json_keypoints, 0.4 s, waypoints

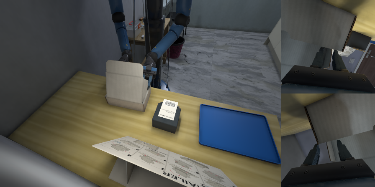R 519 -85 102, 99 -1 -15, 2 99 11, 55. L 512 115 102, 98 10 -16, -11 99 -11, 30. Base. Camera 1019 301 635, -61 -27 -75, -32 94 -7
{"right": {"points": [400.5, -83.7, 120.7, 518.2, -121.6, 98.2, 520.1, -47.5, 106.7]}, "left": {"points": [393.6, 104.0, 121.0, 508.7, 140.0, 99.4, 514.4, 90.9, 104.8]}, "base": [0.0, 0.0, 0.000]}

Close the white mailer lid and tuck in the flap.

{"right": {"points": [396.0, -85.4, 151.3, 507.6, -121.3, 106.3, 509.3, -47.3, 112.7]}, "left": {"points": [400.3, 123.1, 147.4, 510.5, 137.9, 101.1, 511.4, 117.9, 101.2]}}
